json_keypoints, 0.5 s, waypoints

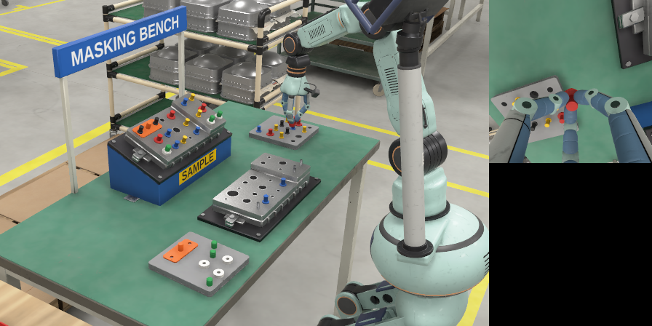R 410 -146 133, 0 0 -100, 76 65 0, 9, tips 0 -11 146, 12 7 146, -11 6 147. Base. Camera -379 1573 949, 43 -77 -46, -86 -51 4
{"arm": {"points": [410.6, -145.6, 252.9, 399.3, -155.5, 133.0, 421.4, -136.4, 132.9], "thumb": [0.0, -11.1, 146.3], "index": [12.4, 6.7, 146.2], "middle": [-10.9, 6.2, 146.7]}, "base": [0.0, 0.0, 0.000]}

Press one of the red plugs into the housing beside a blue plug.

{"arm": {"points": [390.1, -24.9, 253.5, 383.3, -32.3, 133.5, 395.8, -16.7, 133.5], "thumb": [0.0, -3.8, 142.8], "index": [1.9, 1.2, 140.8], "middle": [0.3, 0.6, 141.1]}, "base": [-0.1, 0.2, 0.000]}
